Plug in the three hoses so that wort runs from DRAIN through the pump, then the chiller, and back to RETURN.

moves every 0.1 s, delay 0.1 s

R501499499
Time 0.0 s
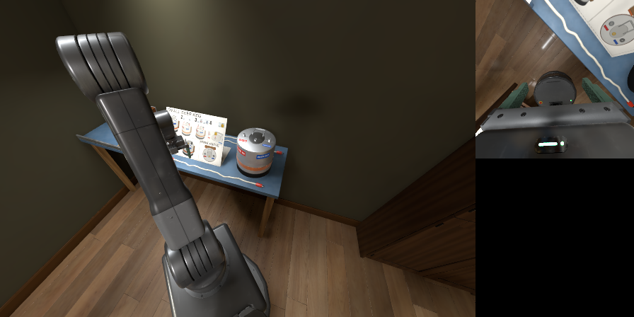C546 R425648391500600500588500548110e444524329

B502500501
B508500504
B516501509
B525501514
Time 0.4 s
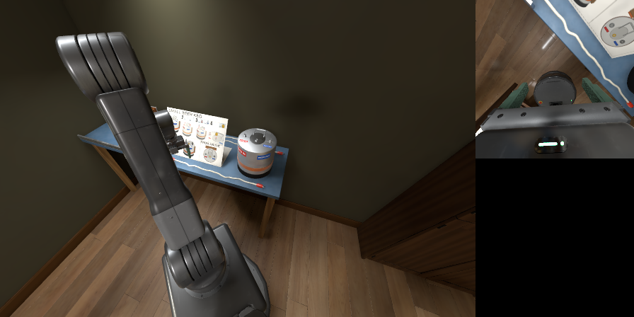C546 R424648391500600500588500548110e444523329

B533502518
B540502521
R499500500 B546502525
B552503529
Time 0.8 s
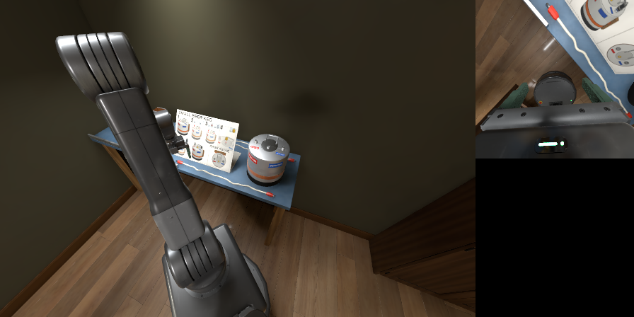C546 R425648391500600500588500548110e445523327

B558504532
B563504534
B566504536
B569504538
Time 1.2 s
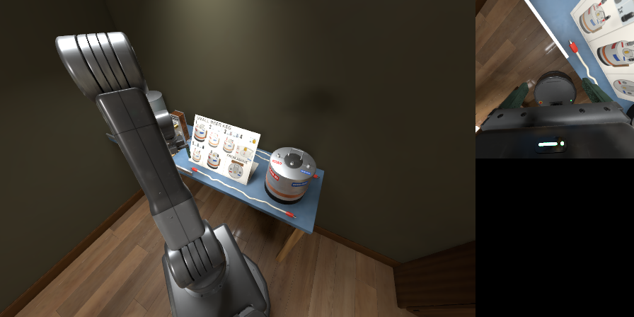C546 R424648391500600500588500548110e446523326

B571505539
B572505539
B571505539
B570505539
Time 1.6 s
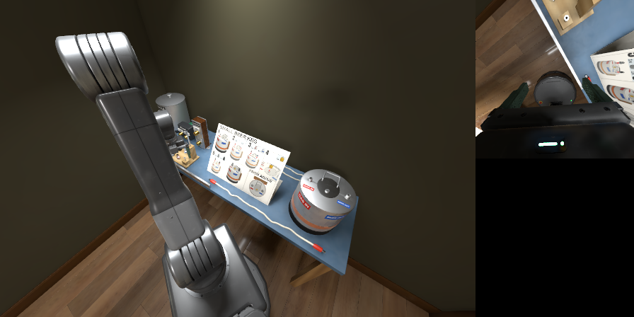C546 R424648391500600500588500548110e446524326

B569505538
B567504536
B563504534
B557504532
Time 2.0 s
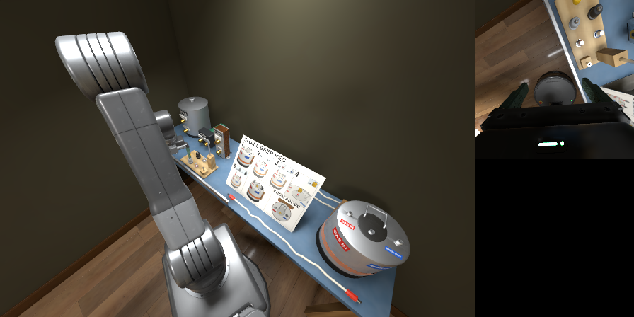C546 R425648391500600500588500548110e446523326

B552503529
B546502526
B540502522
B532502518
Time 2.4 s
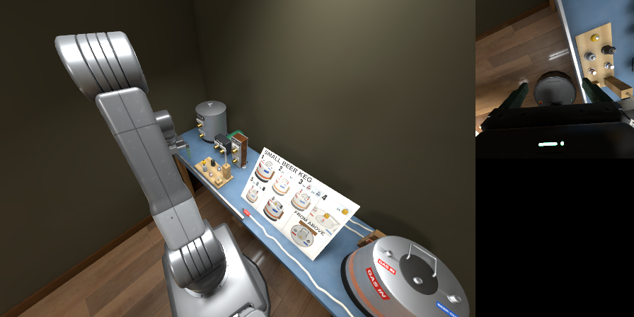C546 R425648390500600500588500548110e446523327

B525501513
B517500509
B509500505
hold
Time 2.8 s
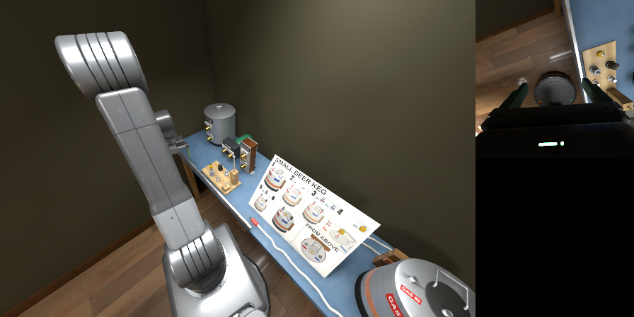C546 R425648390500600500588500548110e444523328

hold
hold
hold
hold
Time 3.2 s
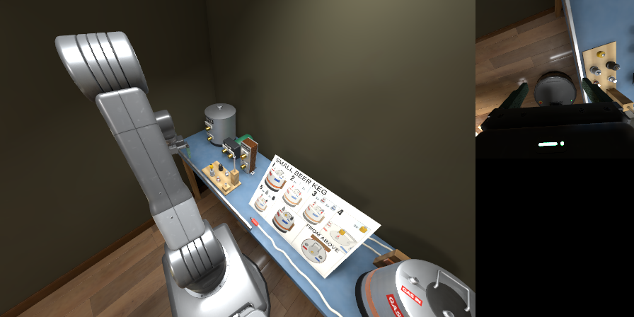C546 R425648391500600500588500548110e444523329

hold
R501500500500500500460
R502501502500500500460
R505504505500499500460
R511509512500497500460
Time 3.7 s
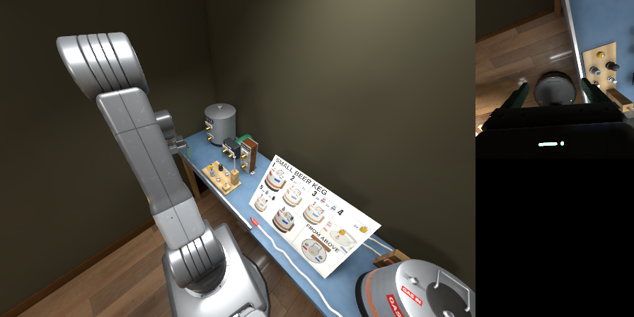C546 R425649391500600500588500548095e444524329

R516514519500496500469
R520518527500496500500
R524522532501495500500
R526524534501494500500
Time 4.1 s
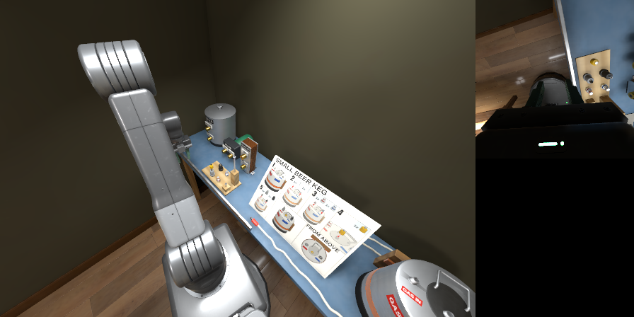C546 R431654399500600499585500553042e444528338

R526525534501494500500
R526526533500494500500
R525529532500494500500
R523532529501495500500
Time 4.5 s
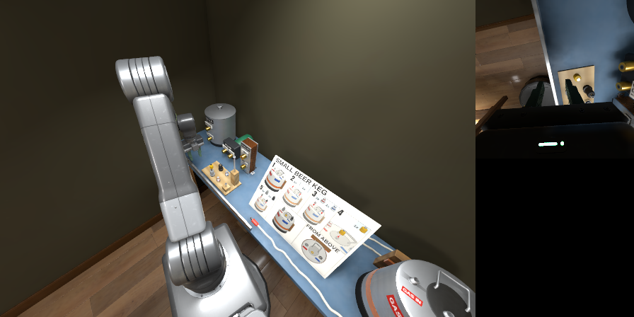C546 R442666414500600499580500560042e447539352

R519535524501495500500
R515536516501496500500
R511535510
R506529505501499500500
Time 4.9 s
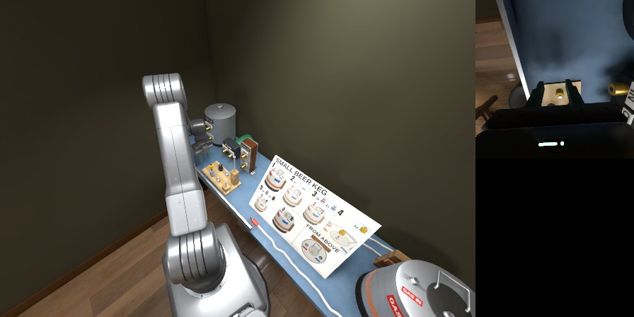C546 R450681425500600499575501566042e450551364

R503522502
R501513500
R500506498
R501502496
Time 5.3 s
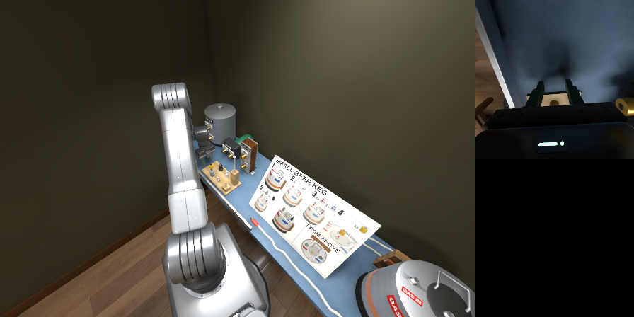C546 R452691426500600500575500566042e450559370

R503500495
R506499493
R508498490
R509499489
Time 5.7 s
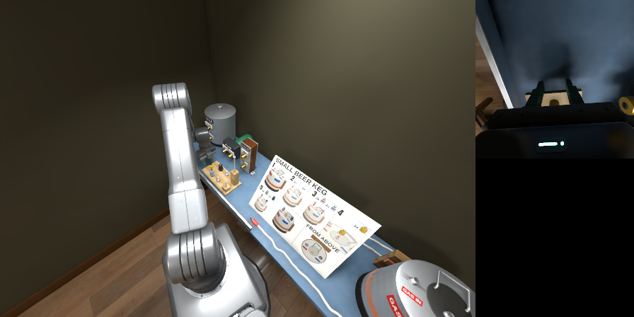C546 R453692425500600500575500566042e451558369

R509499489
R509500488
R509500488
R508500490
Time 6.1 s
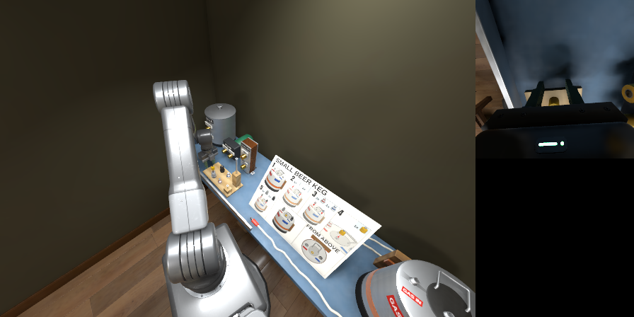C546 R457691421500600501575500566042e453556368

R506499493
hold
hold
hold
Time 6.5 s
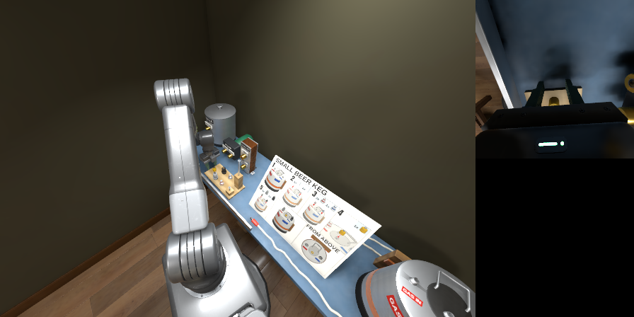C546 R459691418499600500575500566042e454555368

R500496499500500500487
R499491499
R497481497501499501500
R496472494502499502500
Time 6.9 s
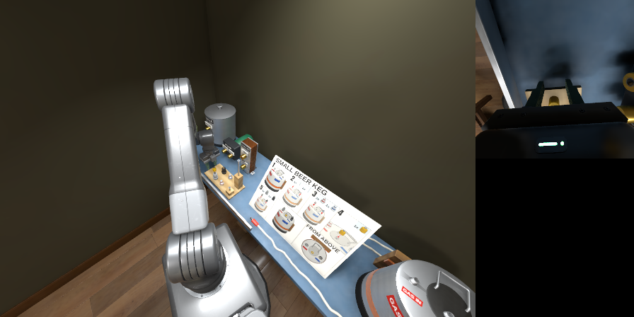C546 R459690418499600500575500566042e454554367

R497464486504500503500
R499462477506500505500
R504466466507500506500
R510474459507500506500
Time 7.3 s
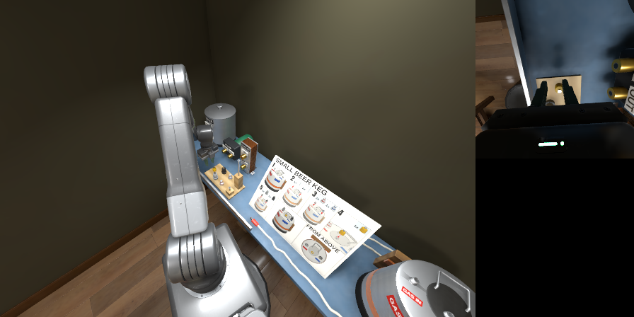C546 R458676413495600506574500567029e456541357

R516483454507500506500
R521489451506500506500
R525494451506500506500
R527498453505500505500
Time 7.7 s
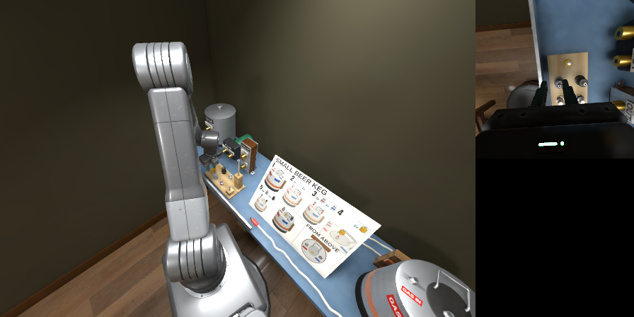C546 R464668394486598516574500567029e463528343

R531500455504500504500
R533501456503500503500
R535503457503500503500
R536505459503500503500
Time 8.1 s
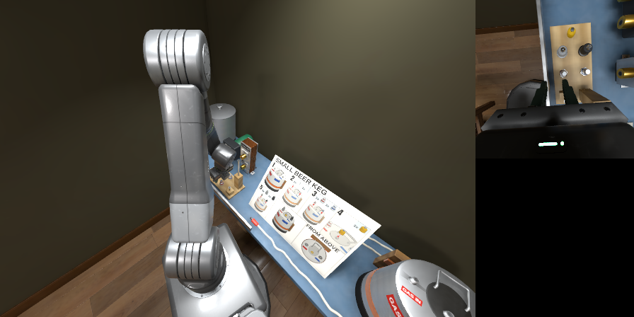C546 R477668375479595523575500566029e475523336

R537506460502500502500
R537506460501500502500
R538506461501500502500
R538507461501501502500
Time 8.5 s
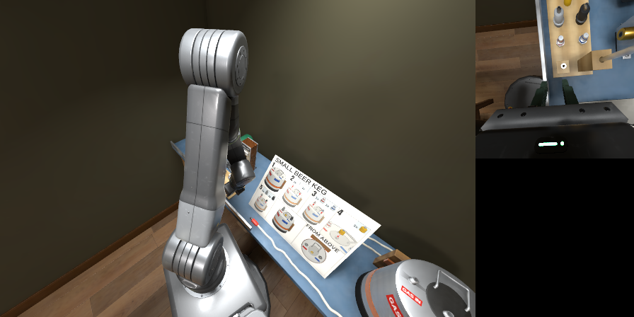C546 R491670360476593527575500566029e493523332

R538508462500501502500
R538509462500501502500
R537510465499501502500
R533510468
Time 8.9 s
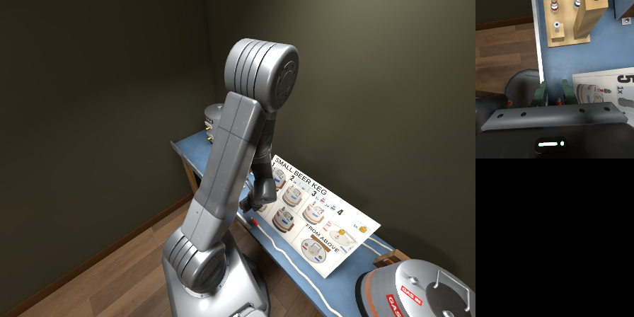C546 R510673342472592529576503565029e513526326

R526510476499501501500
R518509483
R510507490
R505505495
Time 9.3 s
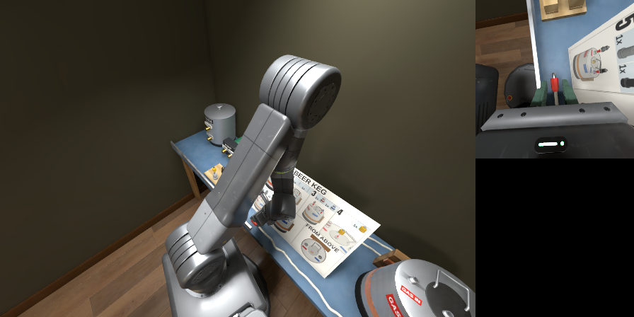C546 R521678332471591529577505563029e526531320

hold
hold
hold
hold
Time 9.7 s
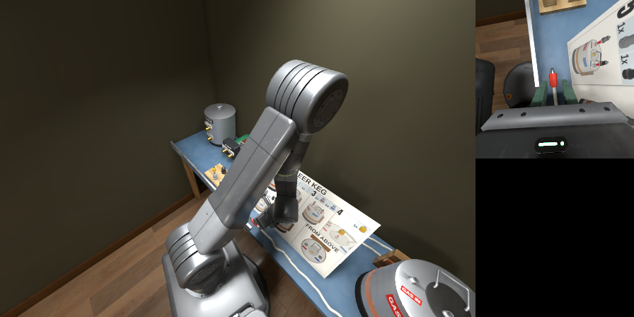C546 R523679330471591528577505563029e529532319

hold
R498500500
hold
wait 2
R496503501499500502500
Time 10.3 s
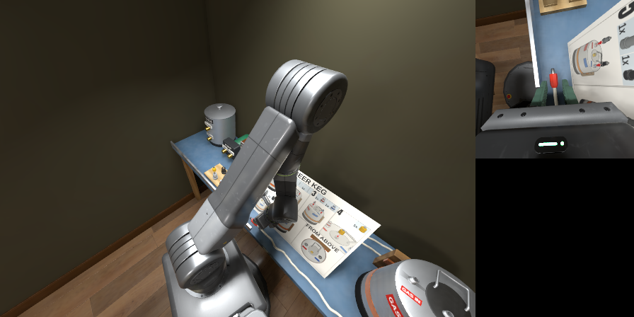C546 R522679330471591528577505563029e529532320

R493507501498500503500
R493513501498499503500
R495516501498499503500
R497517501
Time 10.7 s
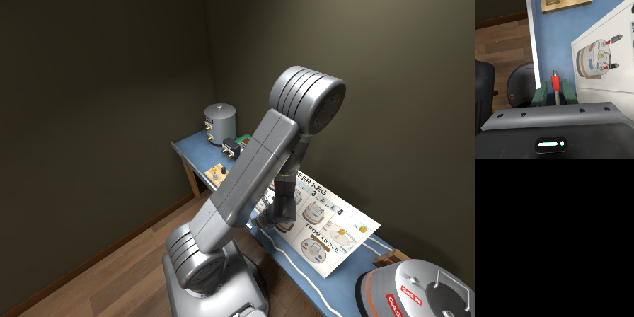C546 R520683331467591526576510564029e531535323

R498516500
R499513499
R499509499
R499505500
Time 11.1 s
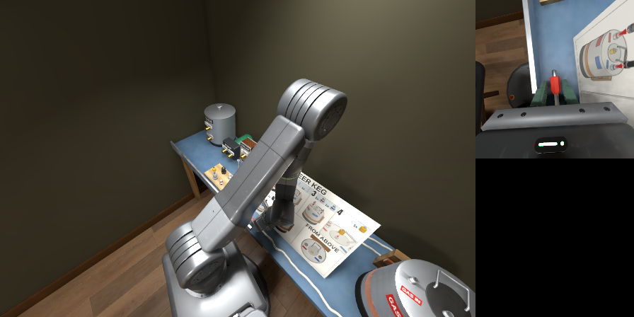C546 R520689331466591525576511564029e537542327

hold
hold
R499499500500500500470
hold
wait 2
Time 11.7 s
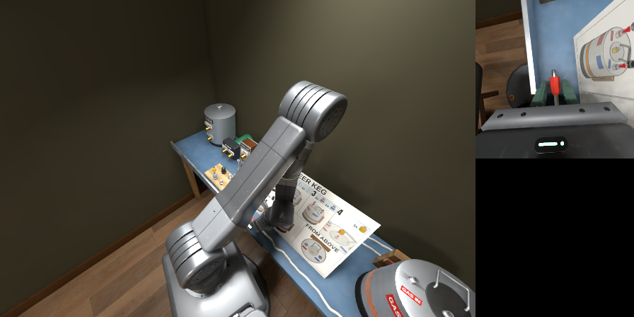C546 R520690331466591525576511564029e538543327

hold
hold
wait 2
R499497500
R497493502500500499500
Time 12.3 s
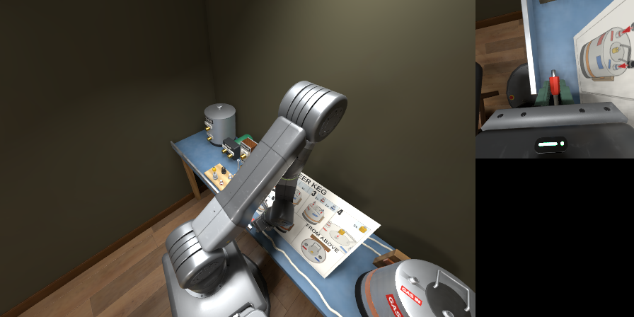C546 R520690331466591525576511564019e538543327

R492487507499499498500
R485483514498499498500
R477482522497498497500
R471483529496497495500
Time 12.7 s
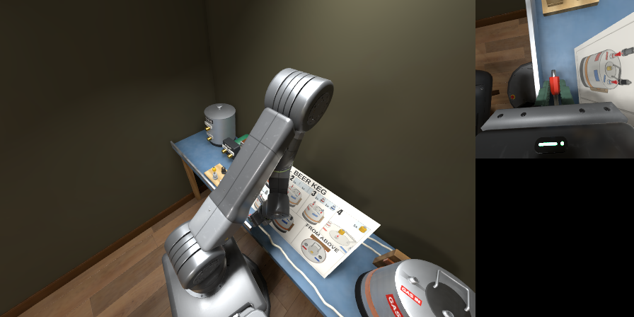C546 R515684335468592523576510564019e530538329

R466486533496498494500
R463489534496499494500
R462491534496499494500
R461492535497500493500
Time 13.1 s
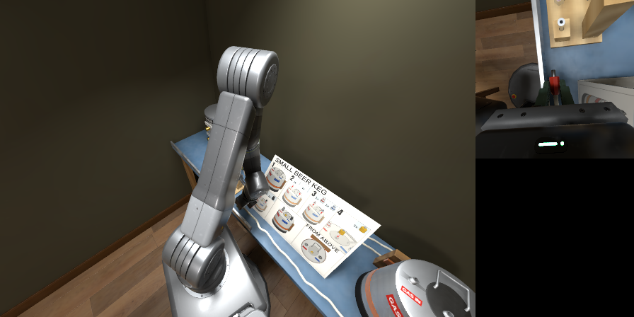C546 R501679349476596515574508566019e505530338

R462493536497501494500
R462494537497501494500
R463496537497502495500
R463496538498503495500
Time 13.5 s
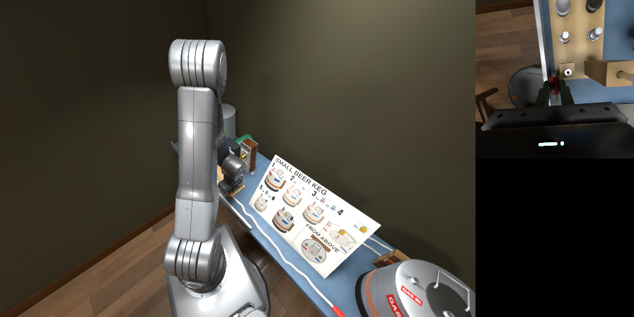C546 R485676365485598510575504566019e481528343

R465497538499504496500
R465498538499505497500
R465499538499507498500
R465499538500509498500
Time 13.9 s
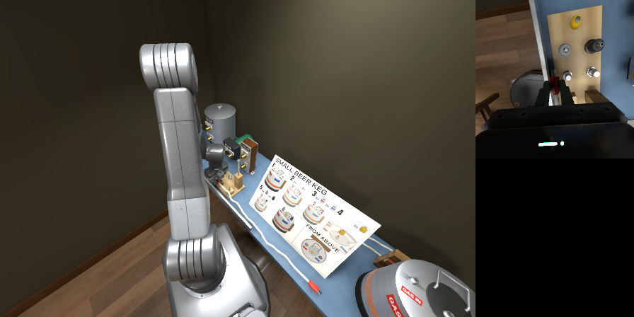C546 R472676379491599509578502562019e465530346

R465499538501511499500
R465499538502513500500
R466500538503514501500
R467501539504516502500
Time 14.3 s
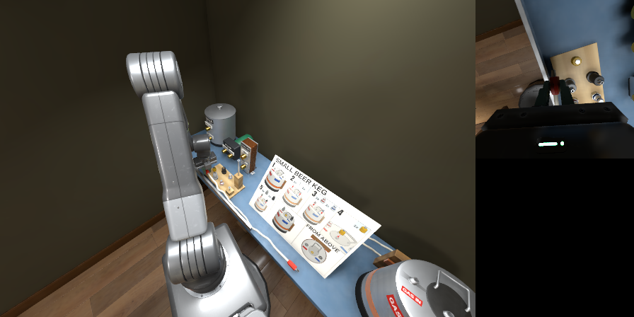C546 R455676398495599511588499547019e454534349

R468501538504517502500
R468501537505518502500
R469501535506519502500
R471501534506519501500
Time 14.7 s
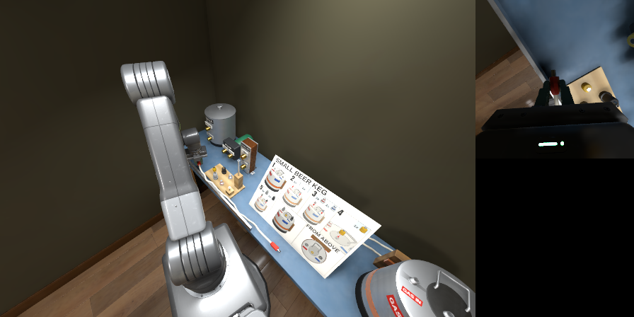C546 R441677414496598518597499523019e446540353

R474501532506518501500
R477501531506518501500
R480501530506519500500
R483501529506519500500
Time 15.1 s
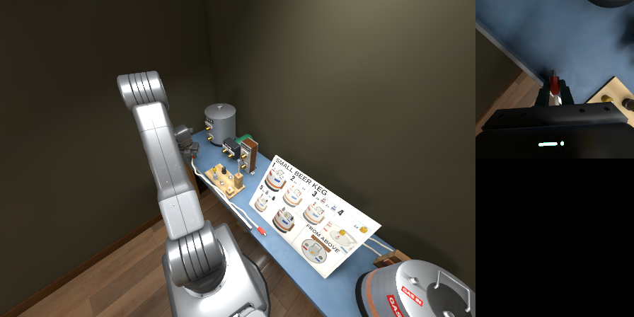C546 R430678428502596526600499496019e439547357

R487501527506518500500
R491501525505519499500
R496501524505519499500
R499501524505519499500
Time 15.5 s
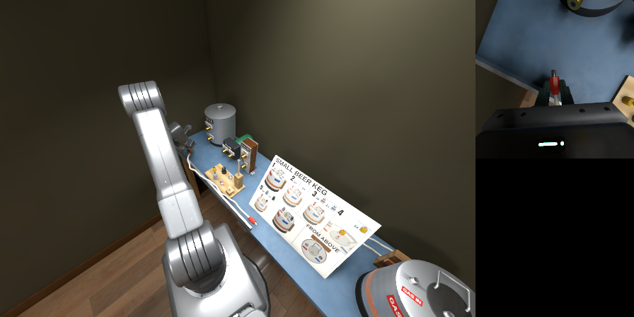C546 R425678440511594532595499468019e433554360

R504501523504519498500
R508501522503519498500
R513501523503519499500
R517500523502518499500
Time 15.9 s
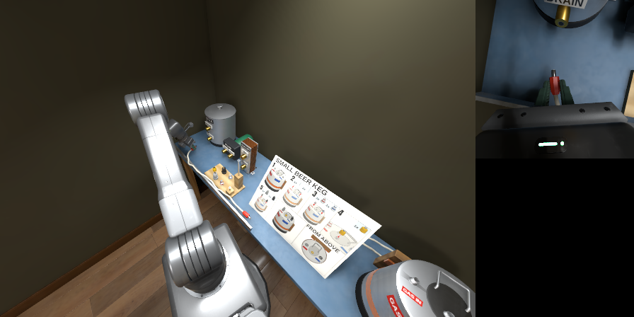C546 R427679450523592532582500443019e431563365

R520501523501515499500
R521500521501512499500
R519500516501508499500
R514499511501505500500
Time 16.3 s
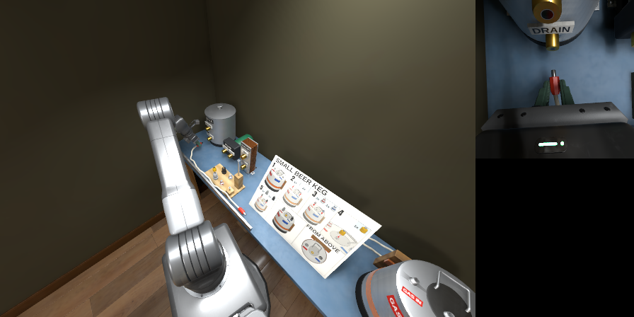C546 R436680460530591528569499427019e433571371

R508499506
R504499503
R502499501
hold
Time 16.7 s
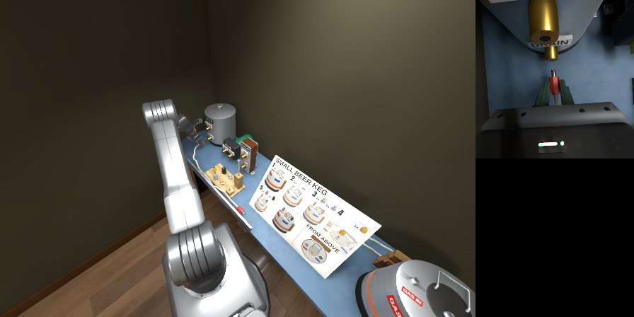C546 R439680463531591527567500425019e435574373

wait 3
R500498499
R501498498
hold
hold
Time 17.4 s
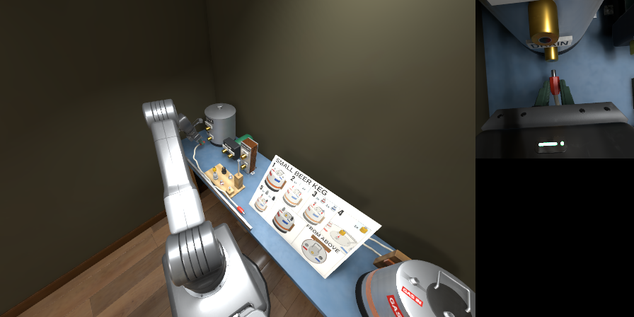C546 R439680463531591527567500426019e436573373

hold
R501498501
R503498503
R506498505501501499500
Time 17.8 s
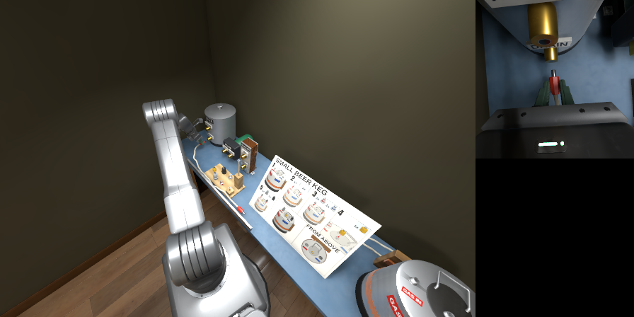C546 R439680463531591527567500426019e436573373

R508498507
R509498508501500499500
R509498508
R507499506
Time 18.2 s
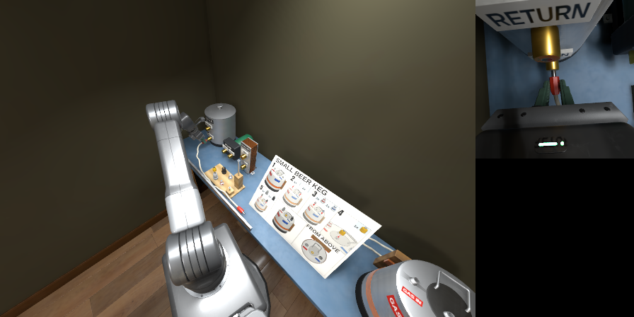C546 R443679466532591528567500426019e437575374

R507499504
hold
R504499501
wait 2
R506499503501501499500
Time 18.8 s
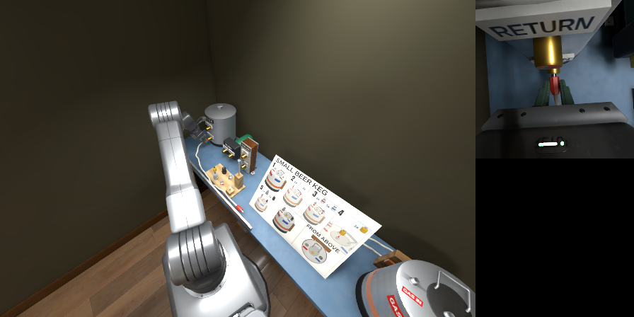C546 R444679468531591528567500425019e439576375

R508499504
R510500506502500498500
R513500509
R513500509502501498500
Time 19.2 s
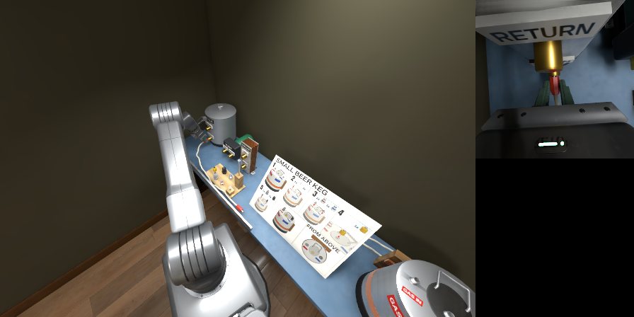C546 R445679469532590529567500425019e439577376

R513501509
hold
R511501508
R507500504502500498500
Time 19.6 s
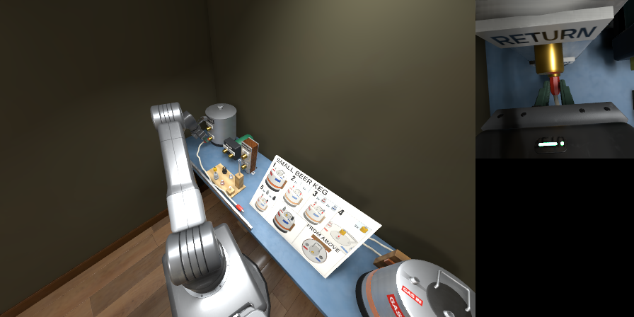C546 R446679470532591527566499425019e440578377

R503499501501500499500
R501499498501500500500
R500498497
R501498497
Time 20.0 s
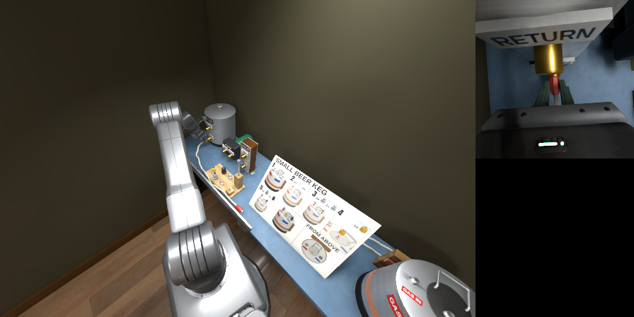C546 R444679468531591528567500426019e439577375

R502498497500501499500
hold
hold
R501498497500501499523
hold
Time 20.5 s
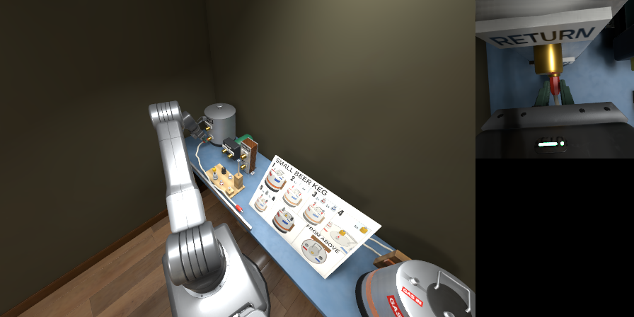C546 R444679468531591528567500426019e439576375

hold
hold
hold
hold
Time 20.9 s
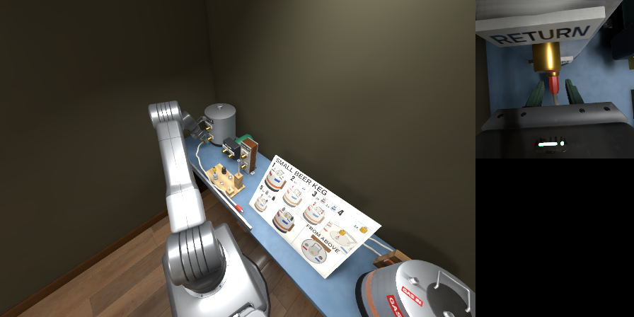C546 R444679468532591528566500425042e439576375

R499499499
R498496498500500501500
R496490493
R493483485500502500500
